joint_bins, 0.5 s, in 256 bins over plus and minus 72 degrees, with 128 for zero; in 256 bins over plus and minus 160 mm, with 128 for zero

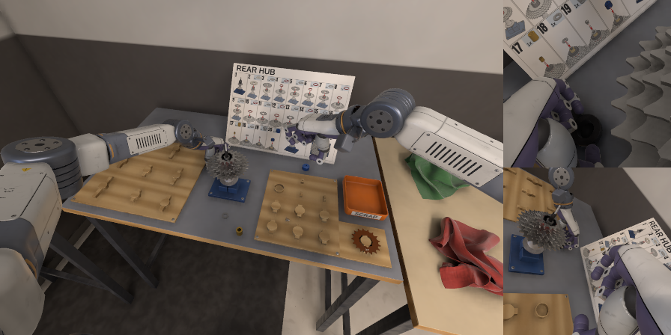R joints 79 34 -76 96 81 -49 0, 590 -4 196, 10 18 -98, 49 85 21, 30, tips 16 16 107, 16 79 108, 6 44 75, -10 40 66, -21 39 60. L joints 73 42 -95 60 104 -33 -7, 694 267 -2, -7 -19 -98, -94 34 0, 27, tips 16 -18 106, 16 -76 107, 6 -44 75, -10 -40 66, -22 -39 60. Torso joints 703. Base. Head 13 45. Camera 129 18 591, 68 16 -71, 23 -97 0

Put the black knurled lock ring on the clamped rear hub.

128 128 128 128 128 128 128 81 128 128 128 128 128 128 128 128 128 128 128 128 128 128 128 128 128 128 128 128 128 128 53 128 125 128 128 135 128 128 128 127 128 128 127 128 128 127 128 128 128 128 128 128
